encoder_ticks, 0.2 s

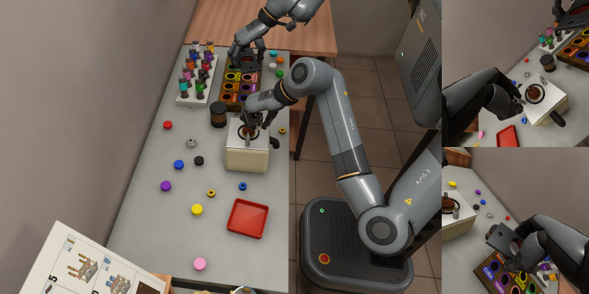R joints 53 82 -65 131 50 -53 56, 540 -171 1016, 1 0 -100, 94 33 1, 52, tips 16 9 124, 26 78 125, 6 77 125, -14 43 57. L joints 24 40 -42 135 18 -94 56, 482 85 1001, 0 0 -100, -99 12 0, 10, tips 16 -30 123, 24 -57 125, 6 -58 124, -14 -43 56. Torso joints 705. Base. Camera 472 717 1642, 12 -64 -76, -99 -16 -2
2653,2978,1310,3539,2615,1447,2684,52,16,9,124,26,78,125,6,77,125,-14,43,57,2325,2504,1565,3579,2255,975,2690,10,16,-30,123,24,-57,125,6,-58,124,-14,-43,56,705,0,0,2048

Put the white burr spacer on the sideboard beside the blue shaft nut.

2654,2979,1310,3539,2616,1447,2684,37,18,30,122,25,67,124,6,67,122,-13,43,57,2228,2550,1572,3626,2199,990,2725,0,18,-42,120,23,-48,122,6,-53,122,-13,-43,56,705,0,0,2048
